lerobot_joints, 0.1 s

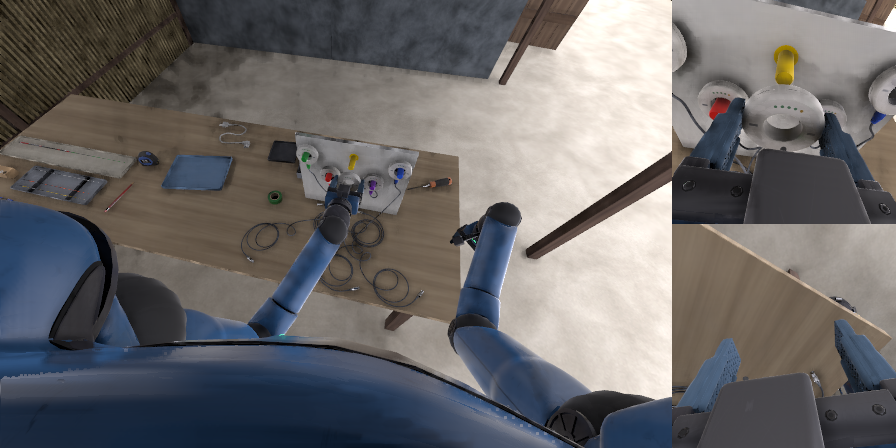R joints 13 19 83 0 -101 37, 538 -325 126, 0 0 -100, -77 -64 0, 94. L joints -20 -1 106 -33 -36 34, 620 93 276, 96 -1 -27, -1 -100 1, 73. Torso joints 792. Base. Camera 96 15 902, 50 11 -86, 22 -97 0
{"right_j1.pos": 13.5, "right_j2.pos": 18.6, "right_j3.pos": 82.6, "right_j4.pos": 0.0, "right_j5.pos": -101.0, "right_j6.pos": 36.8, "right_grip.pos": 100, "left_j1.pos": -20.4, "left_j2.pos": -1.1, "left_j3.pos": 105.8, "left_j4.pos": -33.4, "left_j5.pos": -36.4, "left_j6.pos": 34.1, "left_grip.pos": 78, "t1.pos": 791.8, "forward.pos": 0.0, "left.pos": 0.0, "turn_left.pos": 0.0}

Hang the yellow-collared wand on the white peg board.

{"right_j1.pos": 13.5, "right_j2.pos": 18.7, "right_j3.pos": 82.4, "right_j4.pos": 0.0, "right_j5.pos": -100.9, "right_j6.pos": 36.8, "right_grip.pos": 100, "left_j1.pos": -18.8, "left_j2.pos": 1.8, "left_j3.pos": 104.7, "left_j4.pos": -30.1, "left_j5.pos": -37.1, "left_j6.pos": 30.5, "left_grip.pos": 67, "t1.pos": 791.8, "forward.pos": 0.1, "left.pos": 0.1, "turn_left.pos": 0.0}
